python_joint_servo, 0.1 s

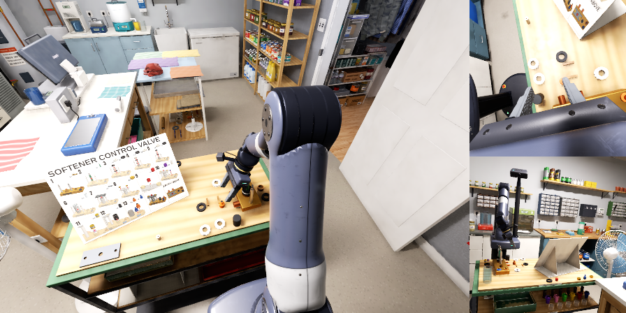R joints 8 35 96 32 60 60, 469 49 160, -3 47 -88, 100 6 -1, 59. Torso joints 578. Base. Camera 21 132 759, 71 -19 -68, -25 -97 0
arm.servo_j([0.134, 0.609, 1.669, 0.560, 1.047, 1.047])
arm.gripper.move(0.059)
torso.move(0.578)
base.move(0.000, 0.000, 0.000)

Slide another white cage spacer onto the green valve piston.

arm.servo_j([0.055, 0.637, 1.764, 0.631, 0.913, 1.018])
